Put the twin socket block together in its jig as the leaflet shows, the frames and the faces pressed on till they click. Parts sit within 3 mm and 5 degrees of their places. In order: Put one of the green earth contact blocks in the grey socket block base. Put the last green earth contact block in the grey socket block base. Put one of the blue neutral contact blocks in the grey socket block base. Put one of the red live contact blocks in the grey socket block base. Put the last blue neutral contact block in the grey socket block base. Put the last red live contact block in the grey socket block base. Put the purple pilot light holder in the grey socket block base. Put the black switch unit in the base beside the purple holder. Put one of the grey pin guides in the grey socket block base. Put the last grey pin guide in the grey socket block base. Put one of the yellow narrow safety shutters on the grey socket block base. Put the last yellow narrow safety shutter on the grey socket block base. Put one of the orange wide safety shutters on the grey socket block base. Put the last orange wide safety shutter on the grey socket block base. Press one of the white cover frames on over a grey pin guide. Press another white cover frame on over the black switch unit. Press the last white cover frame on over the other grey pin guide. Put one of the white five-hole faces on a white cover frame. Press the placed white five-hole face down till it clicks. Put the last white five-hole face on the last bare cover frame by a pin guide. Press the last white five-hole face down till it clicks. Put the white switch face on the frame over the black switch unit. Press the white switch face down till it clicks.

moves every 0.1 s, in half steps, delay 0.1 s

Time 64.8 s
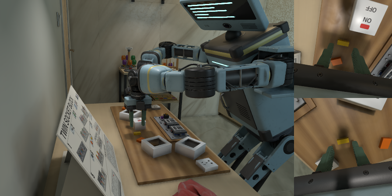C516 R497604568501600500400501501043e529529635 L488604491500600501594500534043e539539434

L500526500498500499500
L502536501
L502536501
L500530500
L498518499500500500484
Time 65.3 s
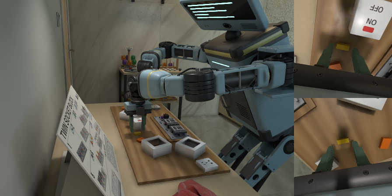C516 R497604569501600500400501501043e529529635 L488611491500600500594500534043e539543435

L500508500
L500502500
L500502500500500500493
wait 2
L500500500500498500500
L500488500499494502500
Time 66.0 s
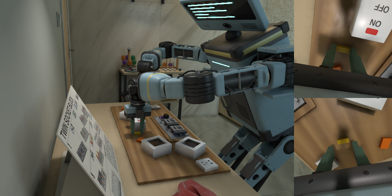C516 R497604569501600500400501501043e529529635 L488613491500600500594500533031e539544435

L503472499499488502500
L518452499500472500500
L533442499501452498500e507468475
L550448500500438500500e512468466
L565464500500430500500e516480461
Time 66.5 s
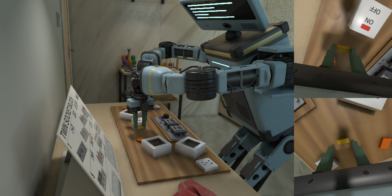C516 R497604568501600500400501501043e529529635 L492604491499600500584500554031e540539432

L570480499501428498500e515492465
L572490500501428498500e516498468
L572494498500428500500e518502468
L574496499500426500500e516500472
L576502500501428498500e515504474
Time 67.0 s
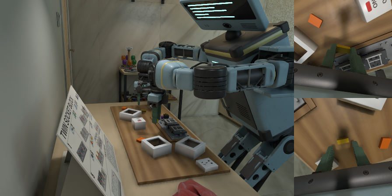C516 R497604568501600500400501501043e530529635 L511597491499600500532500595031e545537422

L576502500501434498500e514504478
L565510500501446498500
L550518500500460500500
L526522500500478500500
L507520499
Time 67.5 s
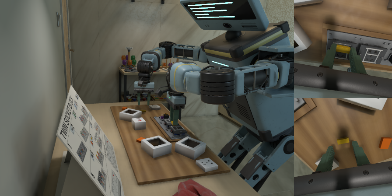C516 R497604568501600500400501501043e529529635 L530600491500600501477499597031e548539416

L500512500
hold
hold
hold
L500504500
L497506501500502500500
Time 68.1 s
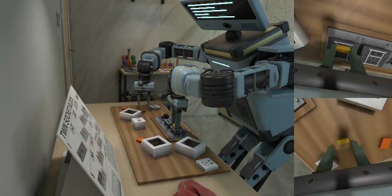C516 R497604569501600500400501501043e529529635 L530602491500600501474499597031e549540416

L497508501
L500506500
L500506500
L500506500
hold
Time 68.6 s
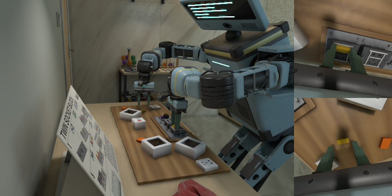C516 R497604568501600500400501501043e529529635 L530604492500600501475499597031e548541417

L500504500
hold
hold
L500502500500500500510
hold
